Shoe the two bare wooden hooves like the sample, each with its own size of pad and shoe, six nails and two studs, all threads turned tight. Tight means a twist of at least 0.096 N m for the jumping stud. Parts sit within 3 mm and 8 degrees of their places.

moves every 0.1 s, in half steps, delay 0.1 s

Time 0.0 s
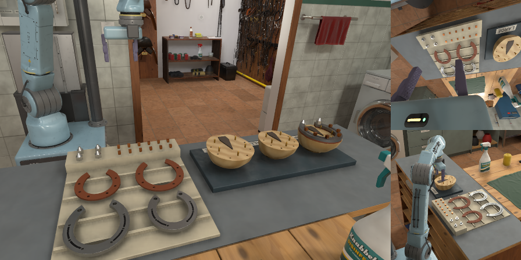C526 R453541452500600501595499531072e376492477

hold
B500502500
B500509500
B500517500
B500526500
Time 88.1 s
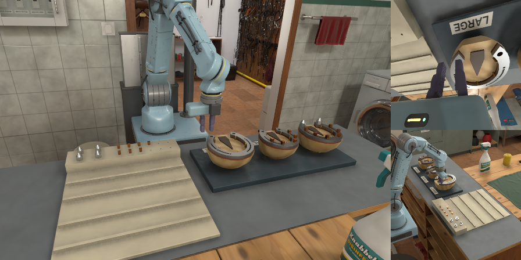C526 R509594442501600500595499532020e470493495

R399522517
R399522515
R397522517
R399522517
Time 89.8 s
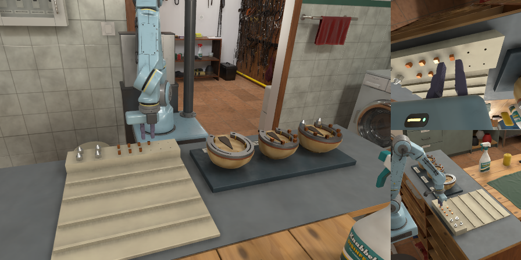C526 R465606448500600500595500531020e459492498

R500524500
R500518500500500500480
R498510500
R496504498
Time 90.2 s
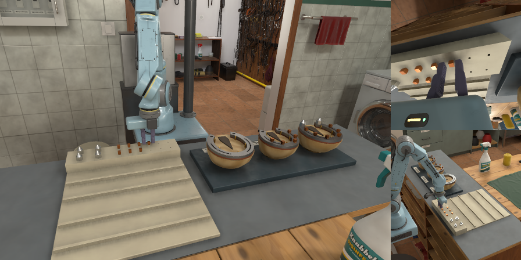C526 R465611448500600500595500532011e458493494

R496500500
hold
hold
R500474500
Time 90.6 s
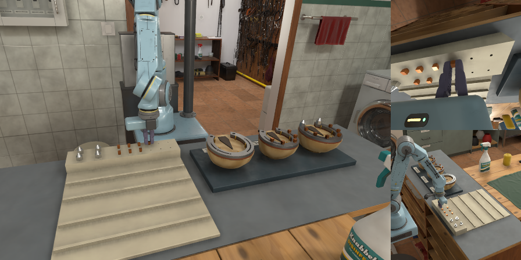C526 R464611448500600500595500531008e458493494

R502444500
R508420500
R522410497
R554430495
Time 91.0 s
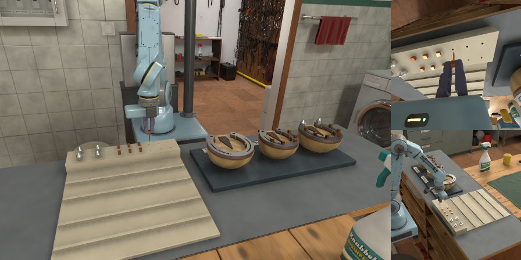C526 R466595448500600500595500531008e460490508

R588458494
R606478491
R608484491
R606488491
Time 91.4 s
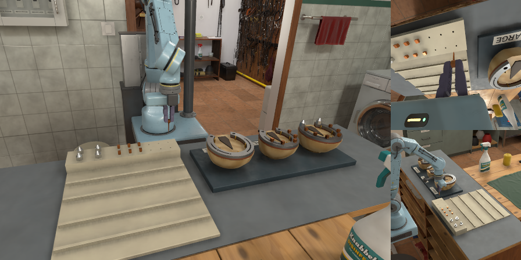C526 R487588446500600500595500532008e463490508

R608488491
R610486491e520510461
R608486491e522512457
R604490491
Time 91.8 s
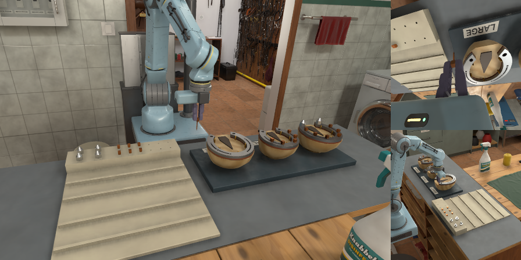C526 R511585445500600501595500532008e468492500

R606492493
R608492493
R608492493
R606494491
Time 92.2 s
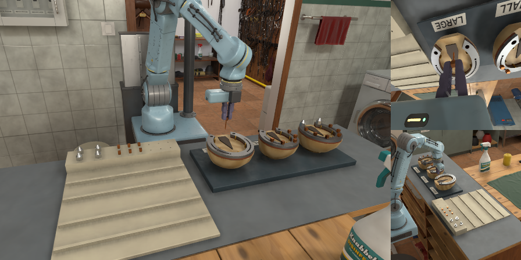C526 R534583444500600501595500532008e478497490

R608494491
R604496491
R594502493
R564514495
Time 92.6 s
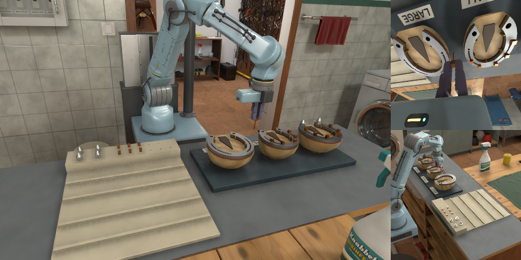C526 R557582442499600501595500532008e492504481

R532522498498498498500
R510516498
R504508500500500500500
R502504500
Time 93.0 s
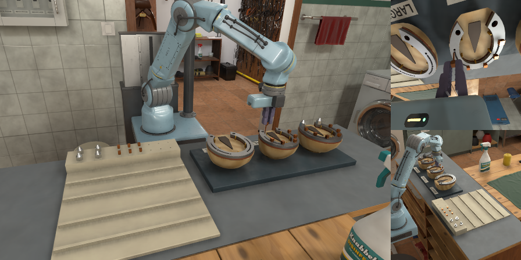C526 R562585442500600500595500532008e495507479

hold
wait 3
R500502502500500498500
R498504502
R498506500500500498500
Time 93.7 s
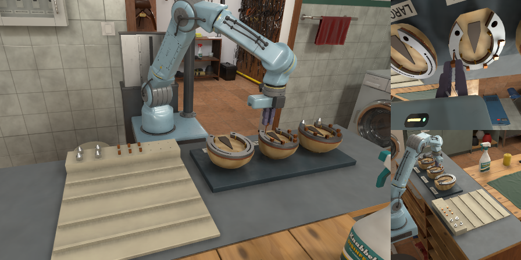C526 R562586442501600500595499532008e495507479

R500510498
R500512498
R500514500
R500524502
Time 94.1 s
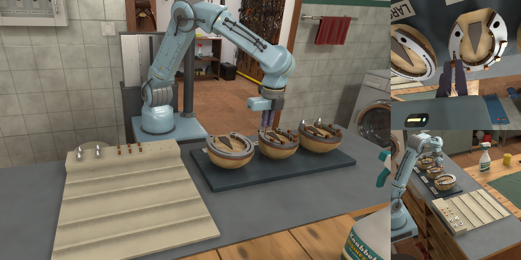C526 R562588442501600500595499532008e495507478

R500536502
R500534500
R500524500
R500512500
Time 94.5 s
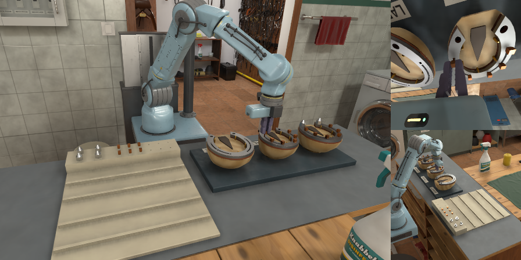C526 R562595442501600500595499532008e497509477

hold
hold
R500500500500500500510
R500500500500500500508
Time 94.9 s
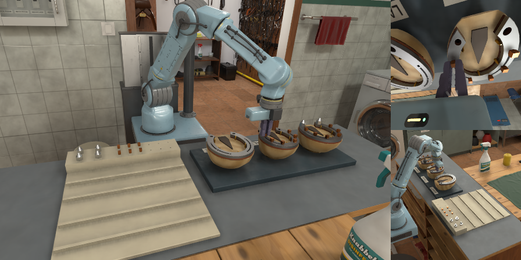C526 R562596442501600500595499532008e497509476

hold
hold
hold
R502498500
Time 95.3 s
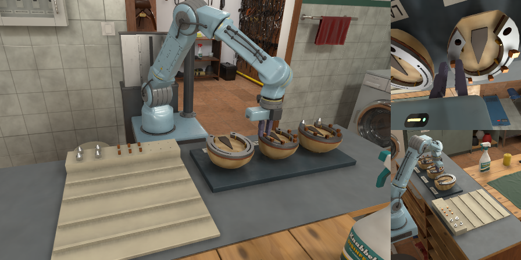C526 R562596442501600500595499532016e497509476

R502492500
R502480500
R496470500498500500504
R472478499e472484507
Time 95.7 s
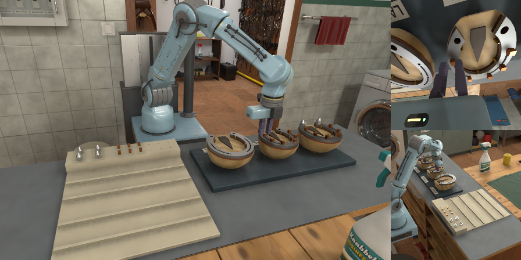C526 R562593442501600500595499532016e496508478

R444492497
R418500494
R402502497
R394504495
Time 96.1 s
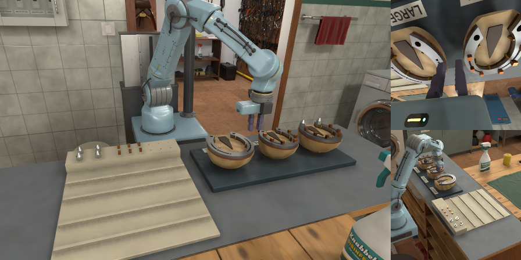C526 R548591441501600499595499532020e485502481

R394506495
R394506497502500502500
R396506497
R394508495
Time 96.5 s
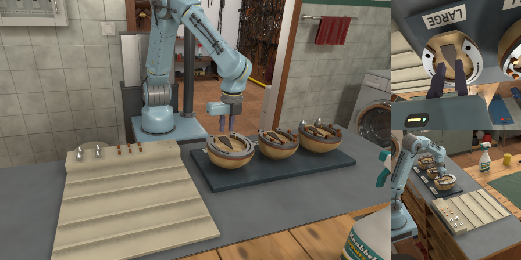C526 R524592440501600500595499532020e473497488

R394510495
R394512495
R398516495
R398520495
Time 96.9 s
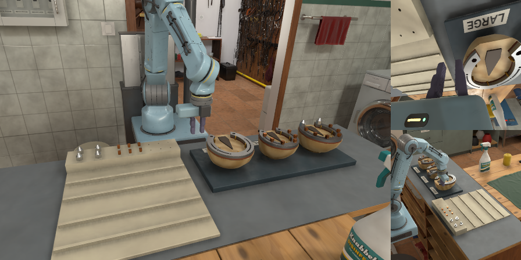C526 R501595438501600500595499532020e465494493

R398520495500502502500
R398522495
R398522495
R398522497
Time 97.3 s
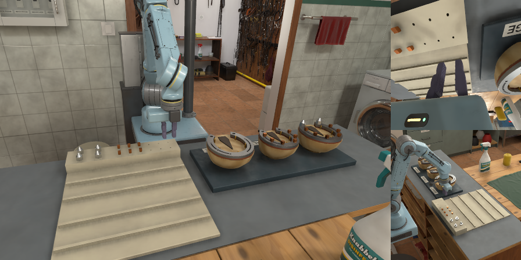C526 R478600437500600500595500531020e458493494

R408520496
R436520497
R466518498
R484512499
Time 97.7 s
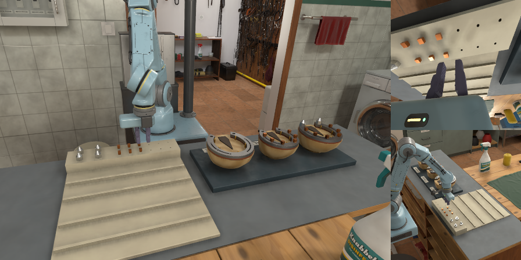C526 R461604436501600500595499531020e453494491

R494508500
R498504500
hold
hold
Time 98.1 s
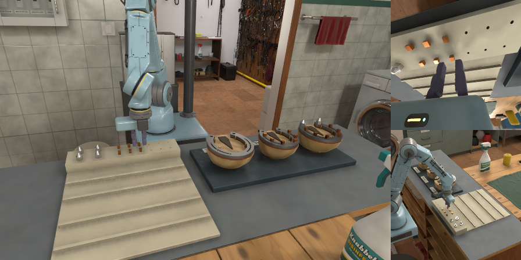C526 R460606436500600500595500531020e453495491

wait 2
R502512500
R502522500
R500522500
R498516500500500500480
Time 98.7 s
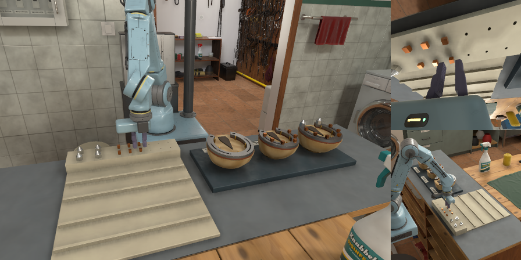C526 R460609436500600500595500531020e453496488

R496510498
R496504498
R496500498
hold
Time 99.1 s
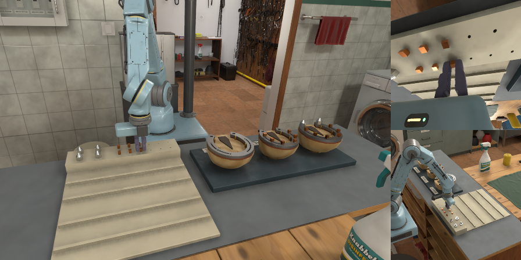C526 R459610436500600500595500531009e452496486

hold
hold
R500472500
R502444500
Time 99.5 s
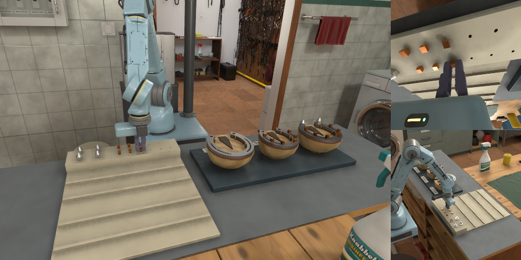C526 R459610436500600500595500531008e453496488

R510420500
R522412497
R556428493
R588460490
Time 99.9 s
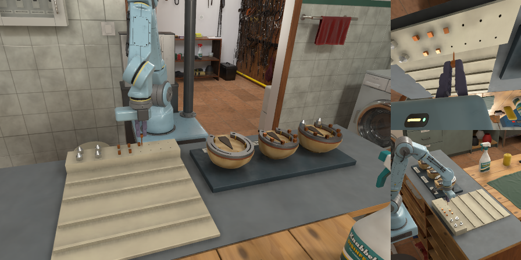C526 R463592435500600499595500531008e456492500

R605478485
R607486487
R607488487e517508469
R605488487
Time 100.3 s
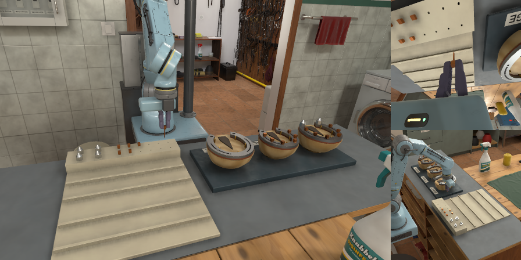C526 R486587433500600500595500531008e461493495

R603488485
R609488485
R607490487
R609494487
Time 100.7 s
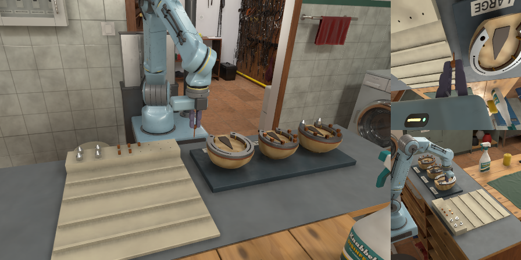C526 R509584430500600500595500531008e468496487

R605498487
R607498487
R605496487
R597498487
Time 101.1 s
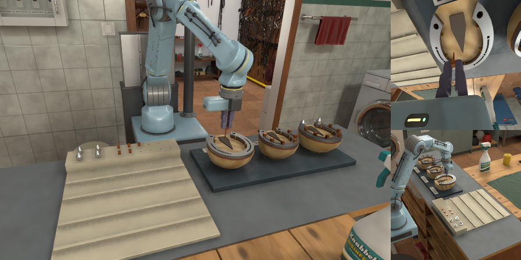C526 R533583427500600500595500532008e480502478

R570504491
R538512494
R516510497
R508506500
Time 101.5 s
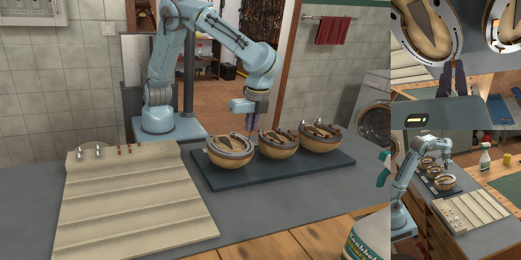C526 R546585426500600500595500532008e486507473

hold
R500500500
hold
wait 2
R500504502
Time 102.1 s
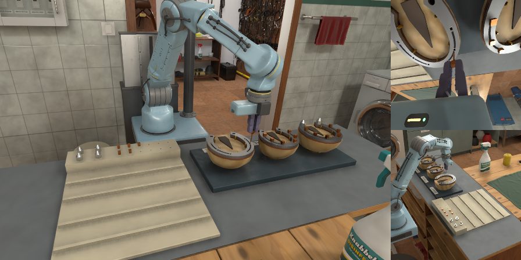C526 R547585426500600500595500532008e487507473

R502508504
R502510500
R500510496
R500510498
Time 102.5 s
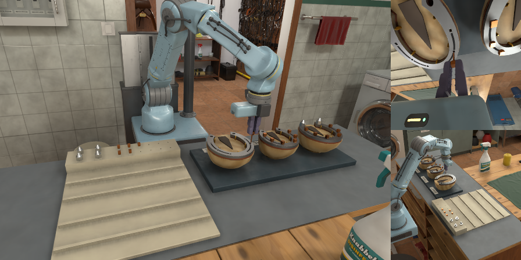C526 R547587426500600500595500532008e487507473

R500512500
R500524502
R500536502
R500534500
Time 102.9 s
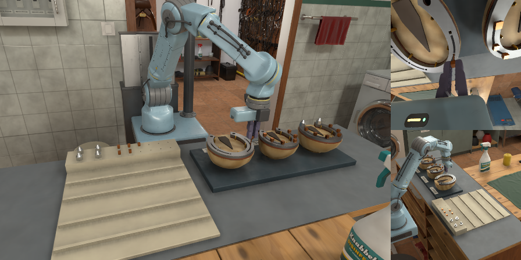C526 R547592426500600500595500531008e488509471

R500524500
R500512500e496506492
R500504500
hold
